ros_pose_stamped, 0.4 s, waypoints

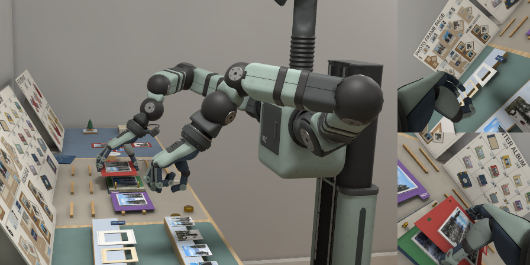R 525 -186 48, 2 2 -100, 100 1 2, 81, tips 12 -15 101, 17 93 102, 3 93 104, -10 94 100. L 468 331 134, 1 -1 -100, -100 0 -1, 9, tips 15 -24 91, 15 -55 92, 5 -37 62, -8 -34 55. Base. Camera 648 1364 469, -22 -96 -19, -97 22 3
right_pose: {position: {x: 0.5247, y: -0.1858, z: 0.0484}, orientation: {x: -0.703, y: -0.711, z: -0.012, w: 0.000}}
right_gripper: {position: 0.0806}
right_thumb: {thumb_x: 0.0122, thumb_y: -0.0149, thumb_z: 0.1010}
right_index: {index_x: 0.0173, index_y: 0.0935, index_z: 0.1019}
right_middle: {middle_x: 0.0031, middle_y: 0.0929, middle_z: 0.1036}
right_ring: {ring_x: -0.0102, ring_y: 0.0937, ring_z: 0.1004}
left_pose: {position: {x: 0.4683, y: 0.3305, z: 0.1342}, orientation: {x: -0.706, y: 0.708, z: -0.005, w: 0.000}}
left_gripper: {position: 0.0089}
left_thumb: {thumb_x: 0.0146, thumb_y: -0.0244, thumb_z: 0.0905}
left_index: {index_x: 0.0148, index_y: -0.0547, index_z: 0.0919}
left_middle: {middle_x: 0.0054, middle_y: -0.0370, middle_z: 0.0620}
left_ring: {ring_x: -0.0083, ring_y: -0.0336, ring_z: 0.0551}
base: {forward: 0.0000, left: 0.0000, turn_left: 0.000}

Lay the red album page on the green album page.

right_pose: {position: {x: 0.5060, y: -0.1915, z: 0.0465}, orientation: {x: -0.703, y: -0.711, z: -0.011, w: 0.007}}
right_thumb: {thumb_x: 0.0114, thumb_y: 0.0022, thumb_z: 0.1050}
right_index: {index_x: 0.0176, index_y: 0.0827, index_z: 0.1051}
right_middle: {middle_x: 0.0032, middle_y: 0.0877, middle_z: 0.1041}
right_ring: {ring_x: -0.0096, ring_y: 0.0908, ring_z: 0.1014}
left_pose: {position: {x: 0.4685, y: 0.3305, z: 0.1341}, orientation: {x: -0.706, y: 0.708, z: -0.005, w: 0.001}}
left_gripper: {position: 0.0087}
left_thumb: {thumb_x: 0.0147, thumb_y: -0.0240, thumb_z: 0.0904}
left_index: {index_x: 0.0148, index_y: -0.0547, index_z: 0.0918}
left_middle: {middle_x: 0.0054, middle_y: -0.0370, middle_z: 0.0622}
left_ring: {ring_x: -0.0083, ring_y: -0.0336, ring_z: 0.0546}
base: {forward: 0.0000, left: -0.0001, turn_left: 0.000}
